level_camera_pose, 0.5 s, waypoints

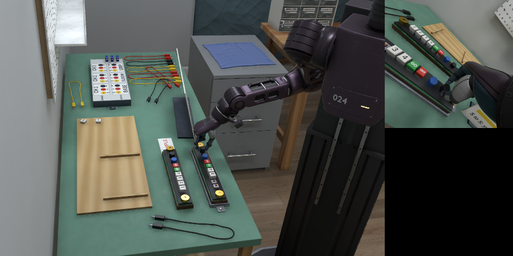R 96 840 1183, 0 100 0, -98 0 -21, 6, tips 13 26 104, 13 52 105, 6 38 52, -9 35 48, -18 35 43. Base. Camera 896, 4 54 84, 100 -7 0
R524710546500600500402500479006t500500500i500500500m500500500r500500500l500500500 B500500500

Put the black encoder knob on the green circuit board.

R524711545500600500402500479000t502513496i502487496
